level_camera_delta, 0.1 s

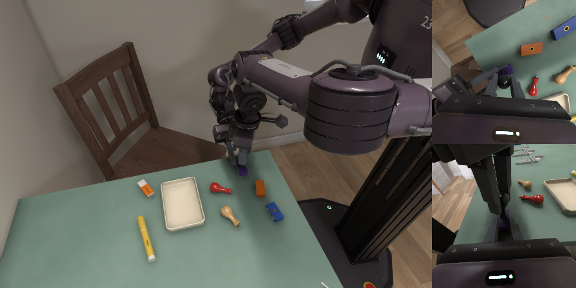R 65 624 545, 23 46 -86, -97 1 -26, 24. L 73 580 524, 0 100 0, -27 0 -96, 26. Camera 642, -1 71 70, 100 1 0

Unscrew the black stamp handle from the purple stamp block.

R500500499500500500477 L501501501500552500511
